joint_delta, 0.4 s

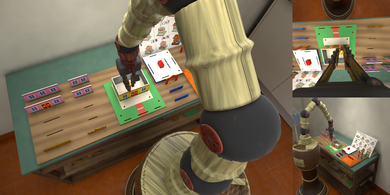R joints 22 9 35 107 -1 28 4, 458 -173 207, 0 -1 -100, 42 91 -1, 13. Torso joints 329. Base. Camera 120 173 984, 27 -39 -88, -76 -65 6

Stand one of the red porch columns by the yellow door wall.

R453554538481513429535499 B500500500
